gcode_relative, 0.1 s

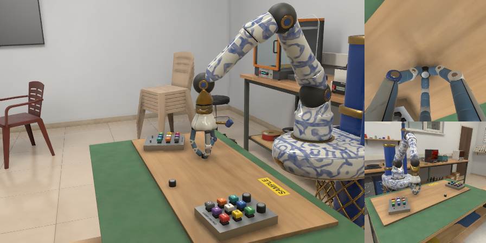R 493 -26 32, 1 -1 -100, 90 43 0, 16, tips 0 -16 146, 14 8 146, -14 8 146. Base. Camera 892 1092 462, -27 -93 -25, -96 28 -4

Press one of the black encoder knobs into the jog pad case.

G91 G1 X0.0 Y0.0 Z0.0 A0.0 B0.0 C0.0 S1.3
